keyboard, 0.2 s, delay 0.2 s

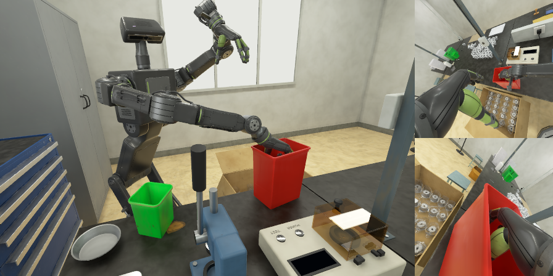R 264 379 708, 12 99 -2, 98 -12 17, 71, tips 15 4 124, 23 90 125, 6 90 126, -10 41 64, -22 40 57. L 93 -20 853, 0 100 0, -87 0 49, 96, tips 15 12 123, 21 -106 124, 4 -106 125, -13 -107 122, -28 -104 102. Camera 1300, -2 33 94, 100 5 0

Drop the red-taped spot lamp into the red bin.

R> a1 r26 little 0 0 1
